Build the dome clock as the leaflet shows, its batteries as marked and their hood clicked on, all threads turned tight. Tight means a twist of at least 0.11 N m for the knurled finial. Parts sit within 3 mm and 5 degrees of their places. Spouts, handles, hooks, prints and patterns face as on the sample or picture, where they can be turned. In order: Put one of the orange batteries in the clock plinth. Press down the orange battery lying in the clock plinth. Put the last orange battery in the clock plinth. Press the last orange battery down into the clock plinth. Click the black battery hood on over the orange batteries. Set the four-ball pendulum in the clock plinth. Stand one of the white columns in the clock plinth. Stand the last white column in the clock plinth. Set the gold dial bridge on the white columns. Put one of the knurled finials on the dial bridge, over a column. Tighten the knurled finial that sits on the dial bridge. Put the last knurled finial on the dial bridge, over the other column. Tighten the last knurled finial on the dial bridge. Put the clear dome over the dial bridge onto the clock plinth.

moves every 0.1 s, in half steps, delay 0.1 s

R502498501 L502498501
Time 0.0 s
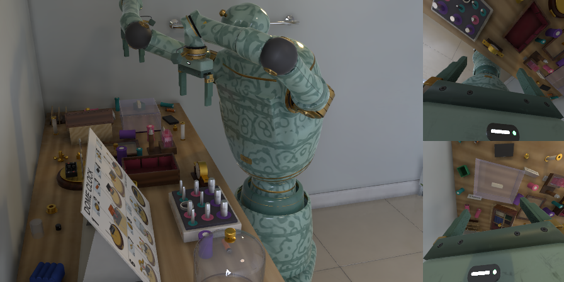C524 R420615709500600500565500424110e437577640 L488613574500600500435500576110e542566527

R502492501 L502492501e506486505
R503478503499500502500e499494507 L503476503499500502500e515464513
R505464504e501486508 L505460504e520446520
R505456504e505478507 L505456504e520442520
R500462500e506480505 L500462500e514452517
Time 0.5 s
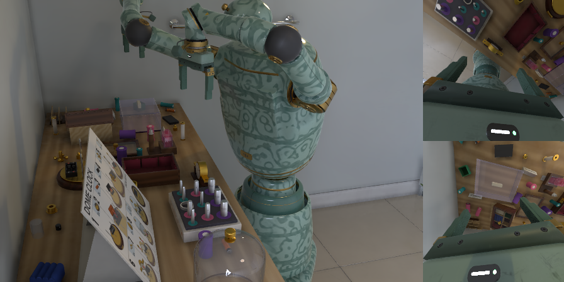C524 R421609709499600500565500424110e437575641 L489607575500600499435500576110e544559529

R497476497501500498500e503492503 L498478496e508470509
R497492497e500502500 L495494496501500498500e502490504
Re498504499 L498500499
hold
hold
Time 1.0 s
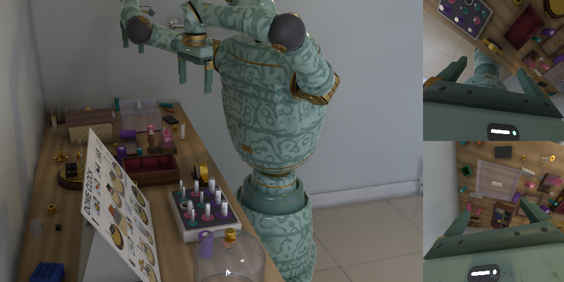C524 R420606709500600501564500424110e438573642 L488603574500600500435500576110e546552532

hold
hold
R505496504500502500500
R514488512506506500500
R524476521508510499500e496504505
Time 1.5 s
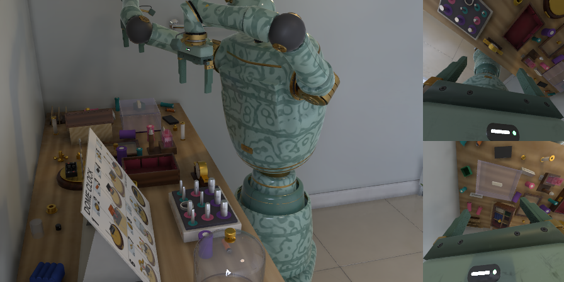C524 R420605709500600500564500423110e438573642 L488603574500600500435500576110e546552532

R536466529511514499500e492504512
R548458533516520500500e492506512
R558450534520524499500e490510515
R569440533523528498500e489508519
R579432528526532501500e487512521
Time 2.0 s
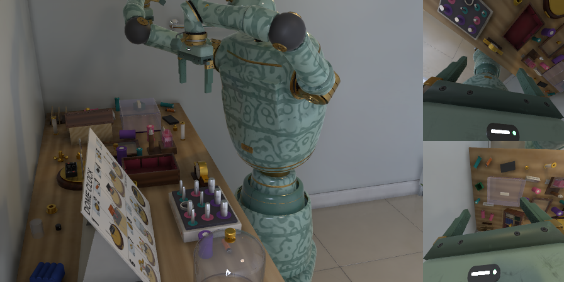C524 R433594717502599515549512414110e436574645 L488603574500600500435500576110e546552532

R585428518527536502500e486514522
R593424506530538502500e485516527
R597424492533542502500e486516525
R595426473534544503500e487516524
R592434458536544507500e486520525
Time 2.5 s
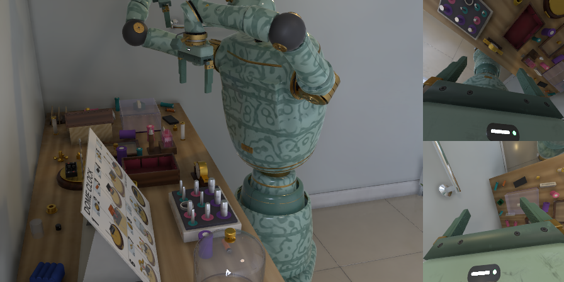C524 R457574719509591540516538409110e433577651 L488603574500600500435500576110e546552532

R587442446537542509500e486520528
R582452430539544510500e487522531
R578464419536548510500e489518528
R587478403526558509500e492506530
R601492378513576509500e497488540
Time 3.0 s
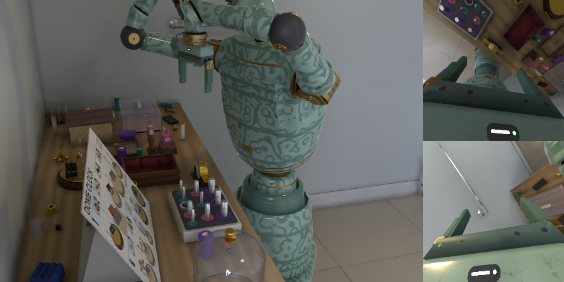C524 R479562700522575562476566429110e430582658 L488603574500600500435500576110e546552532

R600508354499590513500e499478544
R579522338490598515500e504470551
R546530331484596518500e501476548
R511534335483592522500e505476546
R484538348483584522500e506478545
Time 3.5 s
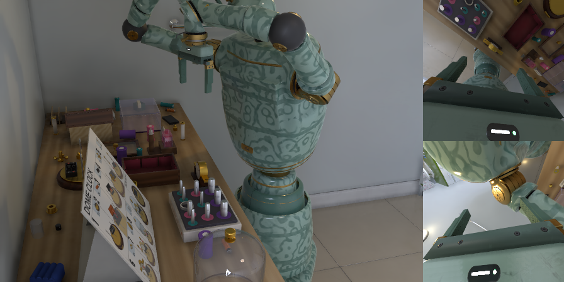C524 R497566660551581529424558470110e429577668 L488603574500600500435500576110e546552532

R461536368483574522500e504486541
R447532393486564522500e504490535
R441528412487556521500e505490531
R446522432490546518500e505490528
R454516452491534513500e506490524
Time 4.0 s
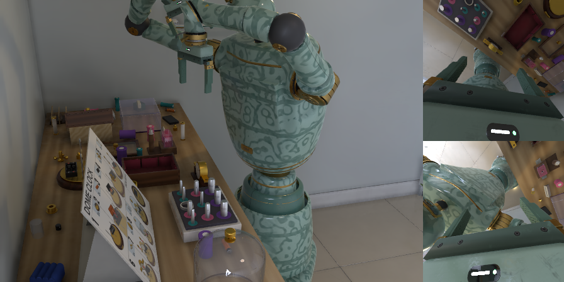C524 R485575630539591491410540517110e431574677 L488603574500600500435500576110e546552532

R465510470494524510500e504494517
R480504483496514507500e500500506
hold
R501498498
hold
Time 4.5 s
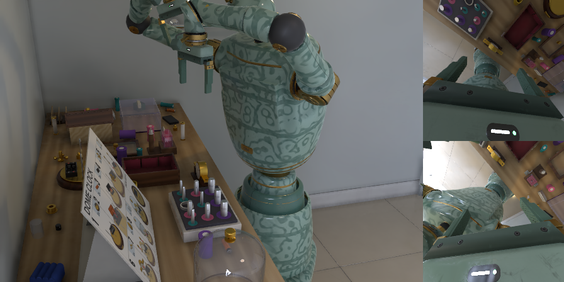C524 R479578624532593483411535529110e431573680 L488603574500600500435500576110e546552532

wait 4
R502498501
hold
hold
hold
R497504500500502500500
R479518490503510505500
R452544479511522512500e494514500
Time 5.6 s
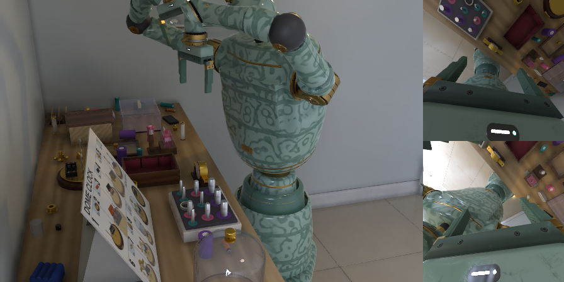C524 R478578624531594483411535530110e431573680 L488603574500600500435500576110e546552532

R427568471517534517500e490526496
R409588471520542523500e489532498
R401596480523544525500e489532501
R412588492523540525500e492528503
R431574501520532523500e495522503
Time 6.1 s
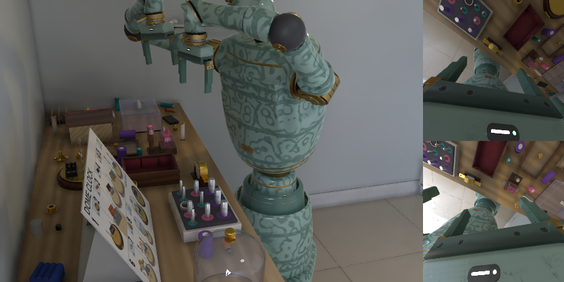C524 R456599617510599493423512563110e429579680 L488603574500600500435500576110e546552532

R456546504512520516500e497512503
R480520504e499508502
R496504502500502503500
hold
hold
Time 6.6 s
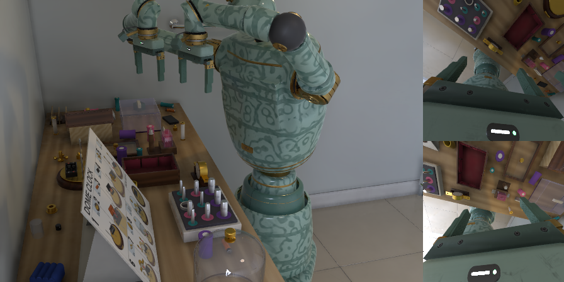C524 R448607618500600500431500572110e428583681 L488603574500600500435500576110e546552532

hold
B500504494
B500512481
B500522464
B501531450
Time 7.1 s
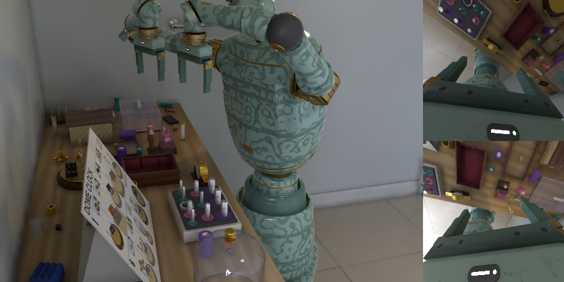C524 R449607620500600500434500575110e430583682 L488603575500600500438500578110e545552530

B501537440
B501541432
B502543430
R502500501 B502543430
B502539436
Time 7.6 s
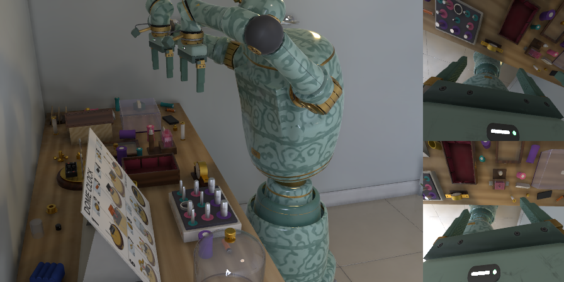C524 R459607630500600500453500588110e453583695 L485603577500600500458500591110e531552521

B501533446
B500526458
B500517473
B500507489
hold
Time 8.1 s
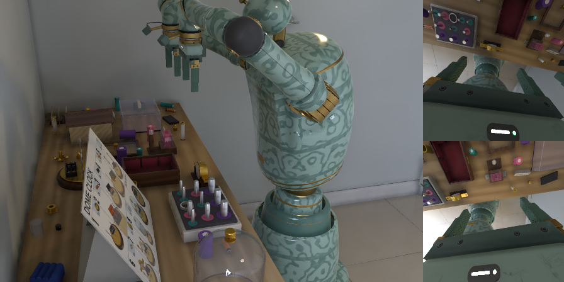C524 R466607636500600500468500595110e474583701 L484603579500600500473500596110e519552516

hold
hold
hold
hold
hold
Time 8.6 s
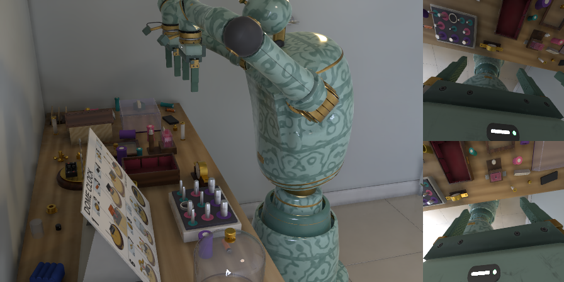C524 R466607636500600500468500595110e474583701 L484603579500600500473500596110e519552516

R498498517500504500460
R496500539501508498460e525490538
R492510564500512497460
R490522584500516497460
R488532593503518497471
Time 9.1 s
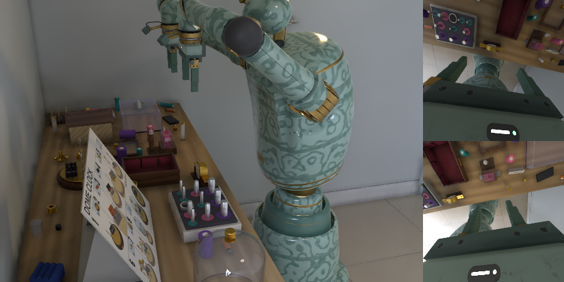C524 R465609646502600499475501597038e479582708 L484603579500600500473500596110e519552516

R488536596503518497500
R488538596501518496500
R488540596501518496500
R487542594503518497500
R485542593503518497500
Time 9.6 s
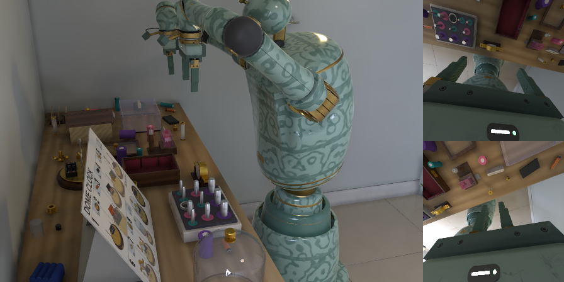C524 R461620672505600500491501600023e495590726 L484603579500600500473500596110e519552516

R487544594501518496500
R487546594501518496500
R487546594501518498500
R487546592501518498500
R488548593501518496500
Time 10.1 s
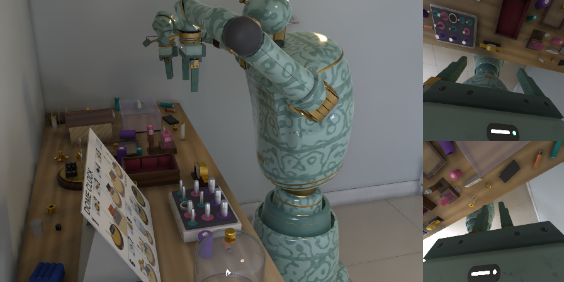C524 R457632697509600499508501600023e510597735 L484603579500600500473500596110e519552516

R487550594501518496500
R485550593501518498500
R486548589501518498500
R486550589500518497500
R486554589500516497500
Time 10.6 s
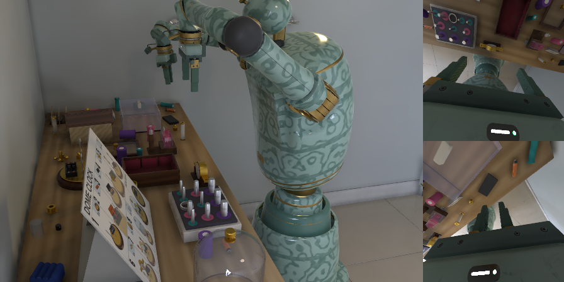C524 R454646722512599496525500597023e517600738 L484603579500600500473500596110e519552516

R485556588500516497500
R486558580501516498500
R487564563501514498500
R492568546500510500500
R493558523
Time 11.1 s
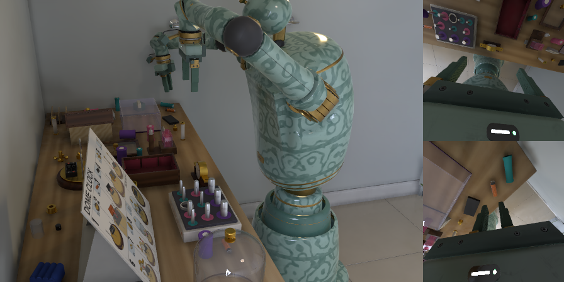C524 R451662743515599494538500592023e515601737 L484603579500600500473500596110e519552516

R498542506
R500522497
R500506497
hold
hold
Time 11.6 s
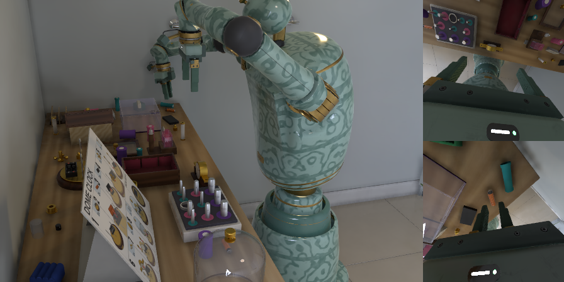C524 R450670744514599493539500592023e513602736 L484603579500600500473500596110e519552516

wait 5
R498498499
hold
hold
hold
R500512500
R496528499
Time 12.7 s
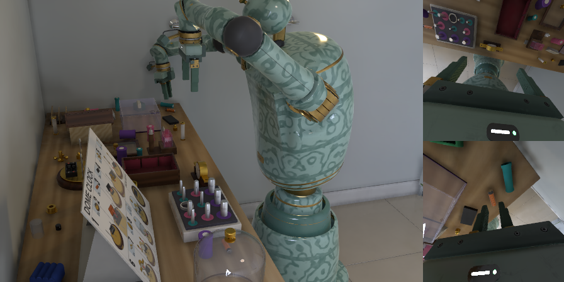C524 R450670744514599493539501592023e513602736 L484603579500600500473500596110e519552516

R493540499
R491546498
R494542498
R497534500
R498526499
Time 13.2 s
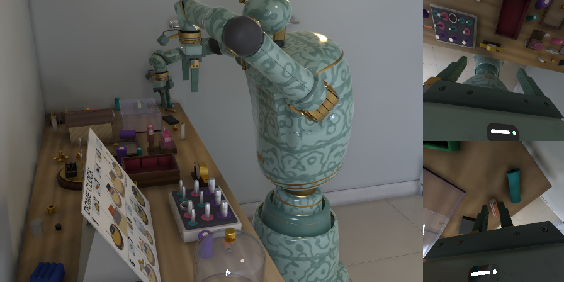C524 R448681744514599493539500592023e508604734 L484603579500600500473500596110e519552516

R500520500
R500512500
hold
hold
R500498500500500500476
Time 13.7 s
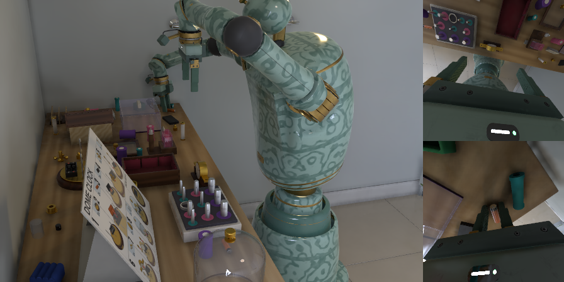C524 R448685744514599493539500592023e507605733 L484603579500600500473500596110e519552516

hold
hold
R503498500
hold
hold
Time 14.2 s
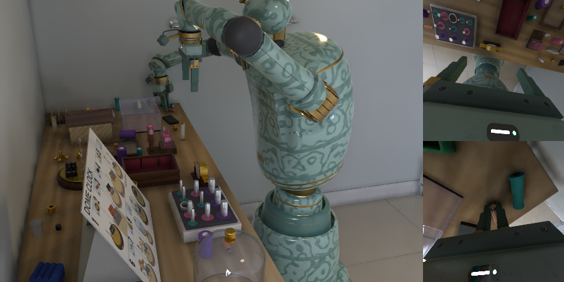C524 R448685744514599493539500592013e507605733 L484603579500600500473500596110e519552516

hold
R500482500
R500464494
R500446479
R499436459501500498500
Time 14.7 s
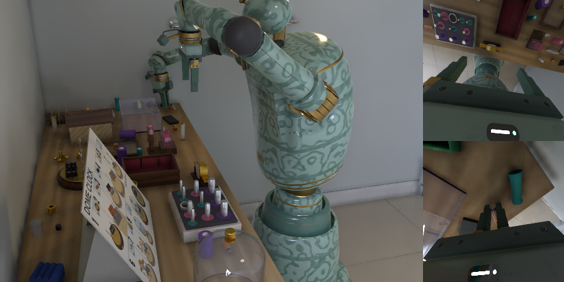C524 R448681743514599494539501592013e508604734 L484603579500600500473500596110e519552516

R497432439
R498434426
R497438421
R496442417
R496452419
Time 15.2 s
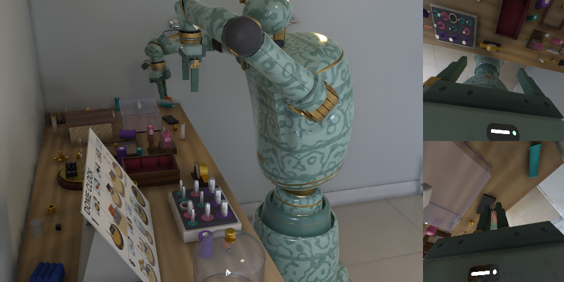C524 R447663725514599495539500592013e511602735 L484603579500600500473500596110e519552516

R496462422
R497482439
R499498459
R500502482
R501500496
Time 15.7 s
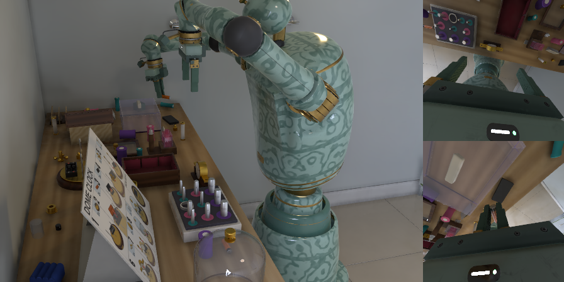C524 R446657709515599494539500592013e507601734 L484603579500600500473500596110e519552516

hold
hold
B501501503
B503503513
B506506526
B510510540
